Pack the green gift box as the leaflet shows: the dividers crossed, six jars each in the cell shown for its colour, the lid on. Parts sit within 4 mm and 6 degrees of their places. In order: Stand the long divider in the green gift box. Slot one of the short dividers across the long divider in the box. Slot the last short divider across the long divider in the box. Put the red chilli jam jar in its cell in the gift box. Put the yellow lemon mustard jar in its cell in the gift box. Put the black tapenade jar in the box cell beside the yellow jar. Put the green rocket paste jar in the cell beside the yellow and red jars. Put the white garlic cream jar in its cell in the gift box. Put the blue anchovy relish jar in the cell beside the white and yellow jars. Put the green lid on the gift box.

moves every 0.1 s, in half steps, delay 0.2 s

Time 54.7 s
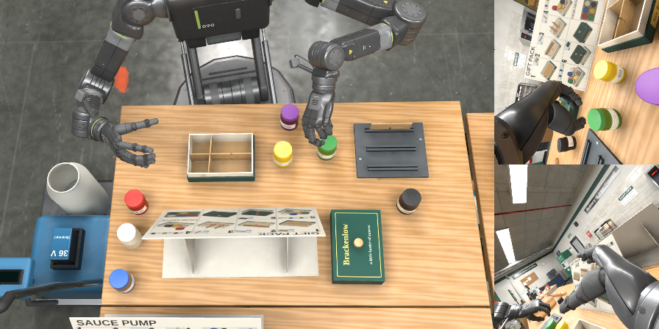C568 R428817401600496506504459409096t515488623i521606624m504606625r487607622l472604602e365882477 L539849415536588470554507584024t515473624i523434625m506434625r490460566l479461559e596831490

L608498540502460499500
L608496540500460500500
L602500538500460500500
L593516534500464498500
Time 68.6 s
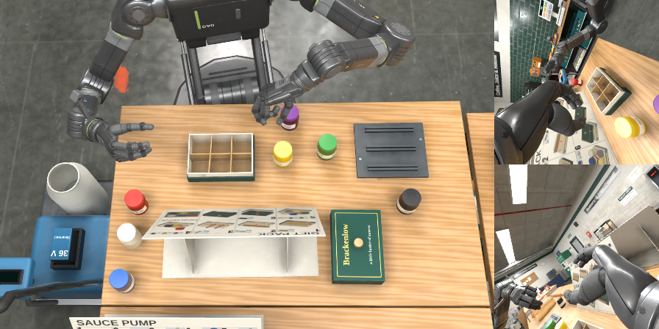C568 R425817400600495506504459409059t515510624i524584625m506584625r490540566l479539559e365882477 L504825415486587453599510489024t515473624i523434626m506434625r490459566l479461559e585826472

L527480501
hold
hold
L500498502
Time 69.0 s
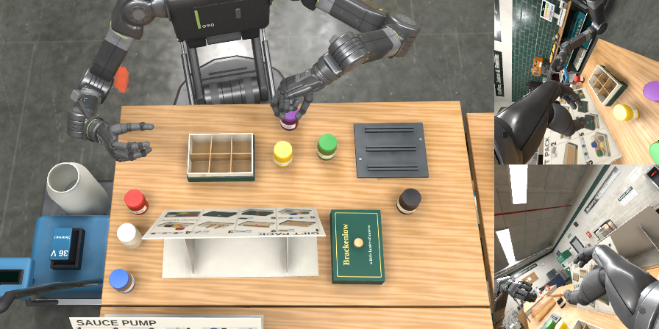C568 R425817400600496506504459409059t515510624i524584625m506584625r490540566l479539559e365882477 L515817415486587453599510489024t515473624i523434626m506434625r490459566l479461559e588823475

hold
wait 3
L498500501
hold
hold
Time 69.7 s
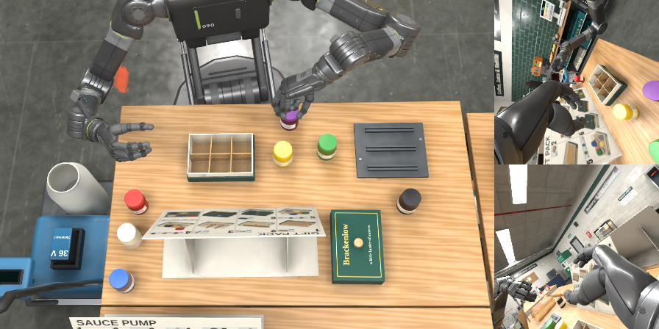C568 R425817400600495506504459409059t515510624i524584625m506584625r490540566l479539559e365882477 L515817415487587453599509489024t515473624i523434626m506434625r490459566l479461559e588822475

hold
R501496502
R503490505501498496500
R505480505502494490500
R508466508506490483500e501496486
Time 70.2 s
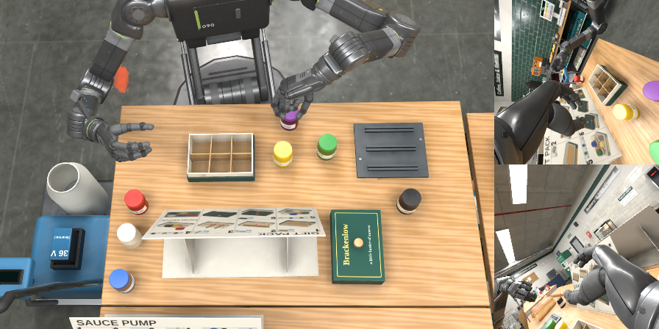C568 R425817400600495506504459409059t515510624i524584625m506584625r490540566l479539559e365882477 L515818414487587453599509489024t515473624i523434626m506434625r490459566l479461559e588823475

R512452511510484476500e498490483
R515440516514480469500e495486480
R513430516518476463500e496484476
R513424516525470459500e496482474
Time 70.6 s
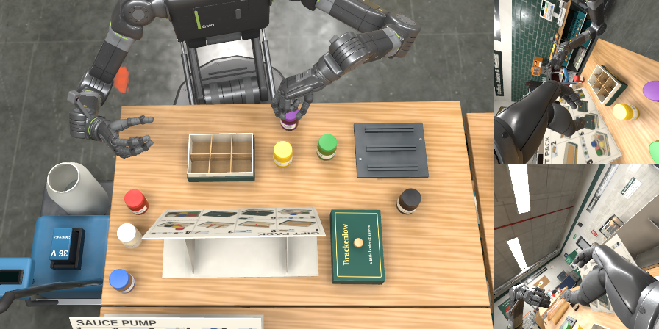C568 R427809402597481514507464407059t515510624i524584625m506584625r490540566l479539559e365881474 L515817414487587453599509489024t515473624i523434626m506434625r490459566l479461559e588823475

R509416515531464452500e495478470
R505414512537458450500e495476470 L501498502
R502416507544454447500e494472467
R502418499551448447500e492468465
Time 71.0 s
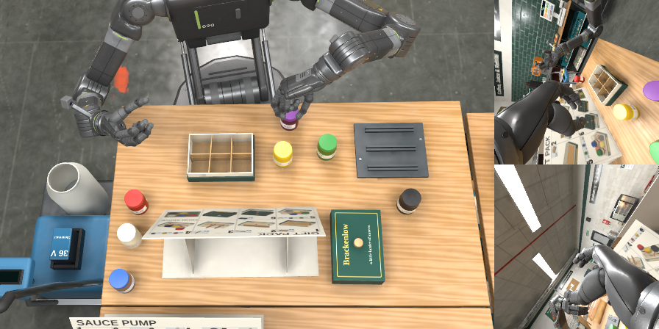C568 R428792406582449528519479404059t515510624i524584625m506584625r490540566l479539559e364877469 L515818414487587453599509489024t515473624i523434626m506434625r490459566l479461559e588823475

R501428488559444447500e492464465
R502436474565440446500e490460465
R509450463573440448500
R519468451581438450500
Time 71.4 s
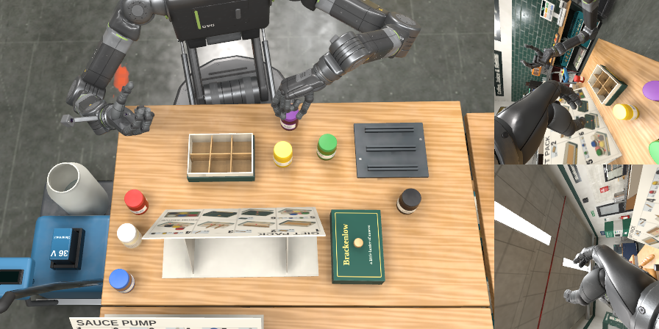C568 R427775404545414525551502414059t515510624i524584625m506584625r490540566l479539559e363871462 L515817414487587453599509489024t515473624i523434626m506434625r490459566l479461559e588823475

R526486445588438454500
R536510439593440458500
R544532439599444459500
R554556443604448462500
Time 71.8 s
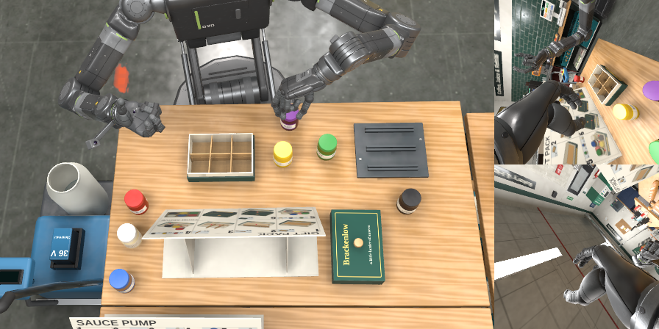C568 R430769391510403480586519452059t515510624i524584625m506584625r490540566l479539559e361862455 L515817414487587453599509489024t515473624i523434626m506434625r490459566l479461559e588823475

R557576455607456467500
R552594466608464472500
R540602479609474476500
R519600488606486481500e483444494
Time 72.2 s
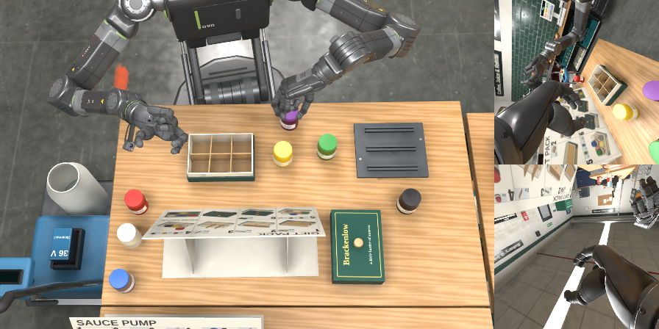C568 R441784378507440420599513498059t515510624i524584625m506584625r490540566l479539559e358850450 L515817414487587453599509489024t515473624i523434626m506434625r490459566l479461559e588823475

R494588499599500486500e478438498
R466568504589510490500e476438504
R446548511580516493500e475440510
R433530520573520496500e476442513
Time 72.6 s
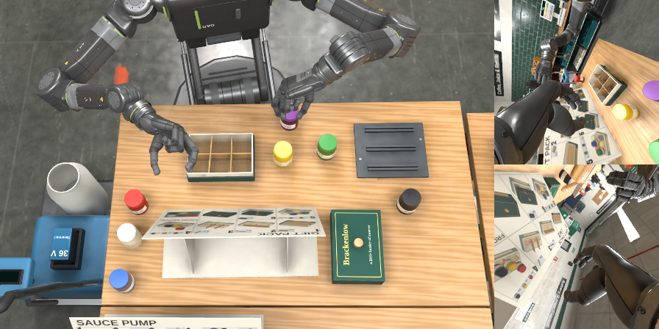C568 R444804374510499400599499510059t515510624i524584625m506584625r490540566l479539559e355840449 L515817414487587453599509489024t515473624i523434626m506434625r490459566l479461559e588823475

R430520532567520496500e477448517
R434510539559518496500e481454518
R441504547552516497500e483460518
R448500551548514498500e485466517
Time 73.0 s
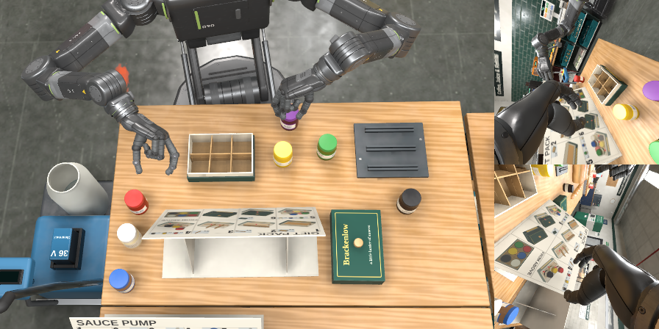C568 R429815379497554416600494493059t515510624i524584625m506584625r490540566l479539559e350828452 L515817414487587453599509489024t515473624i523434626m506434625r490459566l479461559e588823475

R454496552544512499500e488468515
R461492550535510499500e487472517
R466494545529508499500
R474492537523506500500
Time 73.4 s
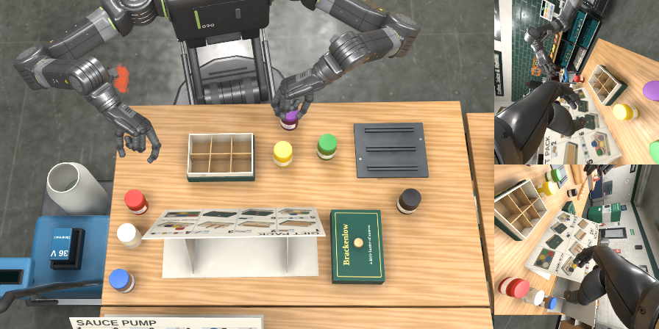C568 R418816390491578439598497482059t515510624i524584625m506584625r490540566l479539559e346821456 L515817414487587453599509489024t515473624i523434626m506434625r490459566l479461559e588823475

R482494529519504499500
R489494520513504499500
R495496511
hold
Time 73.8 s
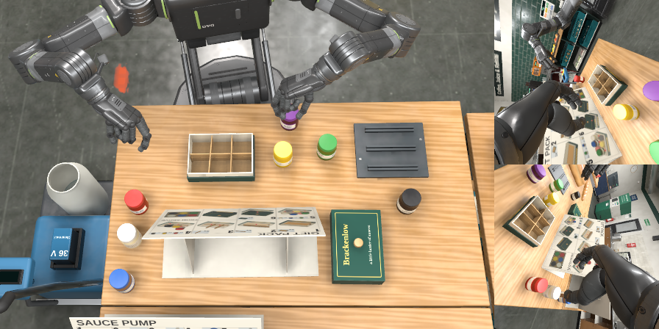C568 R413815397489587452597499477059t515510624i524584625m506584625r490540566l479539559e344818459 L515817415487587453599509489024t515473624i523434626m506434625r490459566l479461559e588823475

hold
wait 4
R503498503
hold
hold
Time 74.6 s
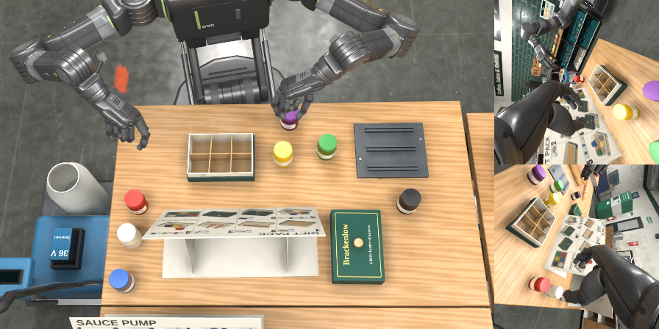C568 R413815398489588453597500476059t515510624i524584625m506584625r490540566l479539559e344817459 L515817414487587453599509489024t515473624i523434626m506434625r490459566l479461559e588823475

hold
R497510495
R495528486
R494550476
R492564467
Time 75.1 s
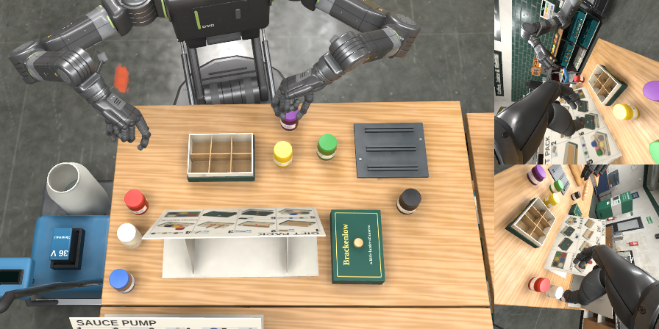C568 R413816398489588453597500477059t515510624i524584625m506584625r490540566l479539559e344818459 L515817415487587453599509489024t515473624i523434626m506434625r490459566l479461559e588823475

R489576460e493520513
R490580458e493520513
R490580458
R489580460
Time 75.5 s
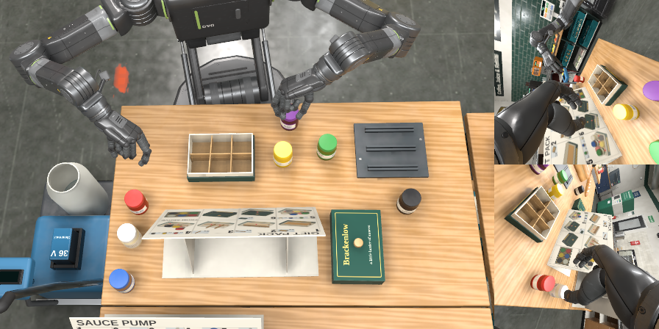C568 R411829391489588453597500476059t515510624i524584625m506584625r490540566l479539559e342822461 L515817414487587453599509489024t515473624i523434626m506434625r490459566l479461559e588823475

R490582458
R491580461500498500500
R493570469
R495558480
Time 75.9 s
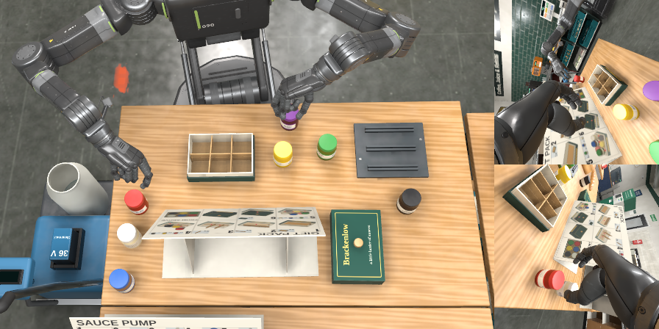C568 R409844383489588453597500477059t515510624i524584625m506584625r490540566l479539559e342827462 L515817414487587453599509489024t515473624i523434626m506434625r490459566l479461559e588823475

R498542491
R500530500
R501516502
hold
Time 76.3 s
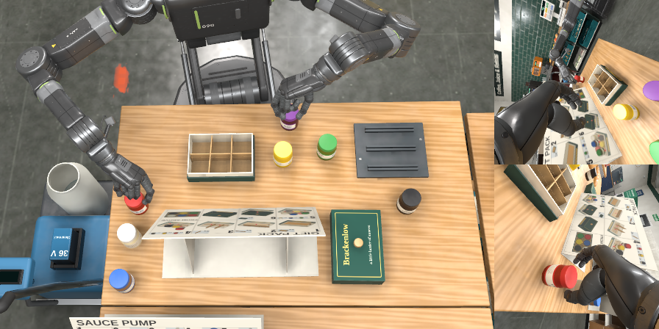C568 R408858377489588454597500477059t515510624i524584625m506584625r490540566l479539559e343831461 L515817414487587453599509489024t515473624i523434626m506434625r490459566l479461559e588823475

hold
hold
Rt500505500i500495500m500495500
hold
Ri500495500m500495500
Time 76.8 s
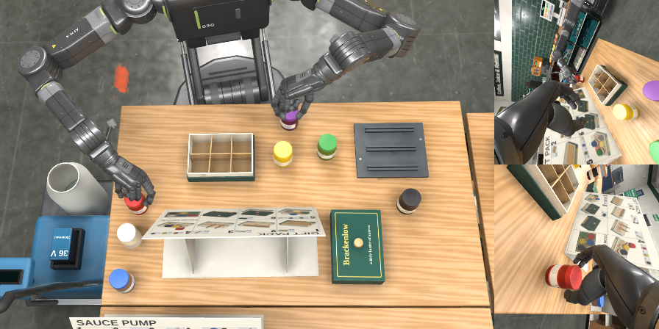C568 R408862377489588453597500477059t515510624i524584625m506584625r490540566l479539559e343832462 L515817414487587453599509489024t515473624i523434626m506434625r490459566l479461559e588823475

Rt500504500i500495500m500495500
R500498502t500504500i500495500m500495500
Rt500499500i500495500m500498500
Rt500504499i500498499m500498499r500500499
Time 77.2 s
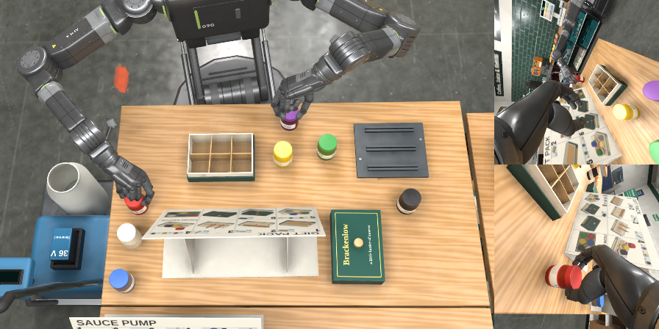C568 R408861377489588453597500477047t515515625i524577625m506577626r490540566l479539559e343832462 L515817414487587453599509489024t515473624i523434626m506434625r490459566l479461559e588823475

Rt501514498i499495499m500494498r500500497l500500498
Rt501523496i499491499m500490498
Rt502523495i499490498m500490497r500500497l501500497
R501488502t502524495i499488498m500488497r500500497
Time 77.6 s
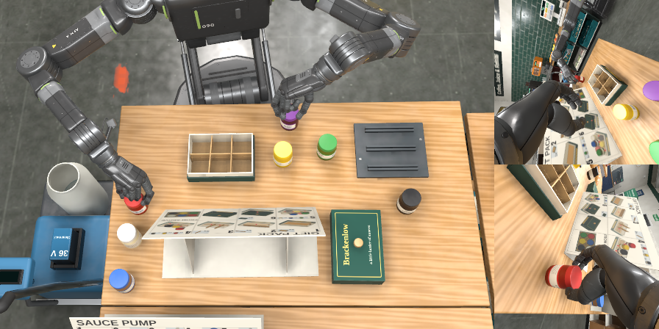C568 R408862376489588453597500477045t515516624i524576625m506576625r490540564l479539558e343832462 L515817414487587453599509489024t515473624i523434626m506434625r490459566l479461559e588823475

R501470502m500487497r500500497l501500498
R506442501t501523495i498488498r500500497l500500498
R509416504498498500500m500488497r500500497l500500498e506476485
R526408513498490500500
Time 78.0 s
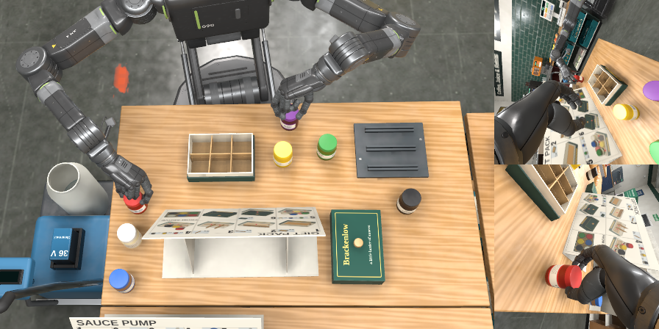C568 R408858377489588454597500477044t516517624i524575625m506576625r490540561l479539555e343831462 L515818414487587453599509489024t515473624i523434626m506434625r490459566l479461559e588823475

R552416521500482500500t501524495r500501498l500501498
R579438528500472500500
R594464534500466500500
R600486538500462502500r499501499l500501499
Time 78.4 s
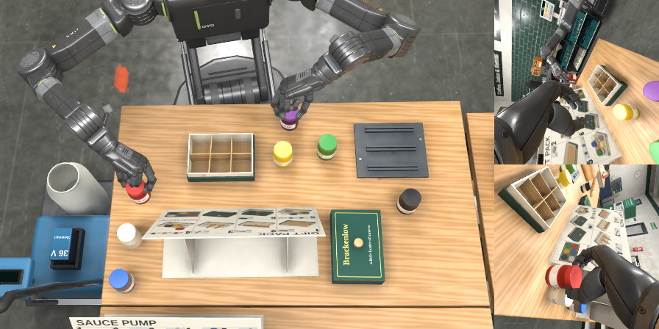C568 R413843379492588452599500484044t516517624i524575625m506576625r490540559l479540553e345827457 L515817415487587453599509489024t515473624i523434626m506434625r490459566l479461559e588823475

R604494539500462500500e542502455
R606494539500462500500e547500452
R604496539500462500500i499488498r500501499l500501499e553502452
R604496539500460500500e560504451
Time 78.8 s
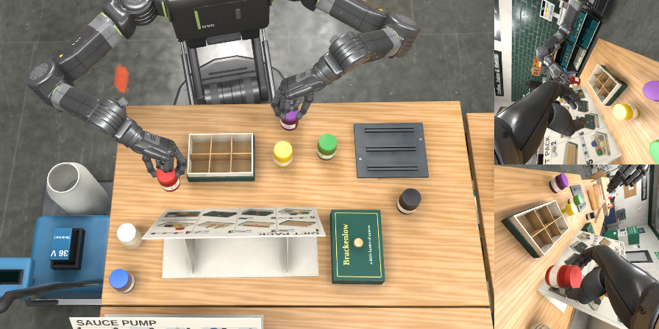C568 R436839387506588452599500513044t516517624i524575625m506576625r490541557l478541552e354827448 L515817414487587453599509489024t515473624i523434626m506434625r490459566l479461559e588823475

R602494538500462500500
R604496539500462500500r500502499
R604496537500462498500
R598500535500462498500
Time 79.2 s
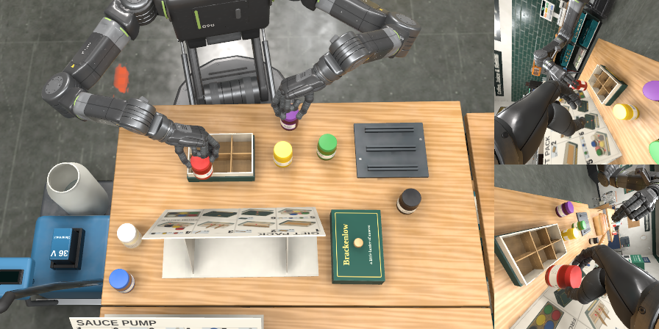C568 R455839394517588455593501536044t516517624i524575625m506576625r490542556l478542551e365827438 L515817414487587453599509489024t515473624i523434626m506434625r490459566l479461559e588822475

R589508533500466500500
R564520524500476500500e551506480
R533528515500488500500
R509524506
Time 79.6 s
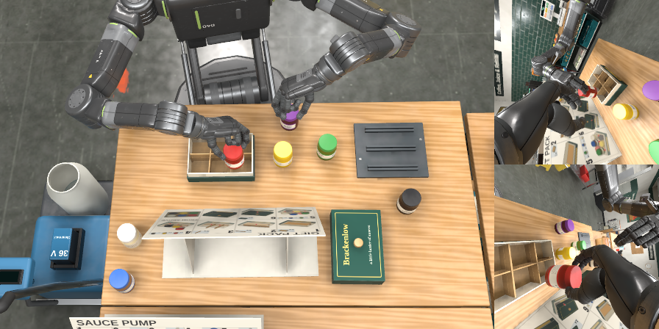C568 R476840401528588461581501559044t516517624i524575625m506576625r490543556l478542551e381829430 L515818414487587453599509489024t515473624i523434626m506434625r490459566l479461559e588822475

R497512503
hold
R498496501
hold
